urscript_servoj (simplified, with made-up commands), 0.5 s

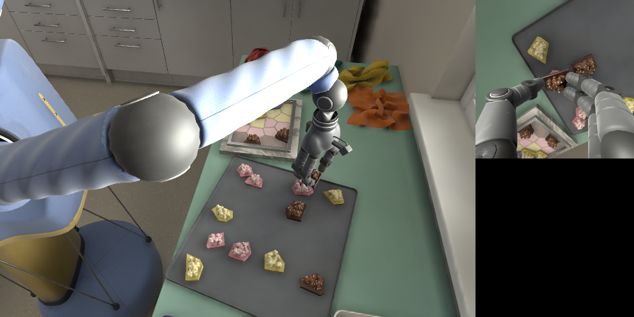R joints 121 22 -122 83 -75 30 -65, 881 -152 104, 1 0 -100, -85 -53 0, 37, tips 0 -30 176, 15 29 178, -15 29 178. Torso joints 465. Base. Camera 634 -766 835, 3 69 -73, 100 -8 -3
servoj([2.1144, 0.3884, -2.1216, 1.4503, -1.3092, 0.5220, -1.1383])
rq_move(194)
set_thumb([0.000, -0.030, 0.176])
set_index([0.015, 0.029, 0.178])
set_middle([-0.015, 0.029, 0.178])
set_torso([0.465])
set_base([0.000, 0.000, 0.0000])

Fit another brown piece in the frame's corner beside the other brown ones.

servoj([2.0434, 0.2955, -1.9397, 1.4880, -1.3932, 0.4617, -0.2097])
rq_move(219)
set_thumb([0.000, -0.022, 0.174])
set_index([0.015, 0.023, 0.177])
set_middle([-0.015, 0.022, 0.177])
set_base([0.000, 0.000, -0.0004])
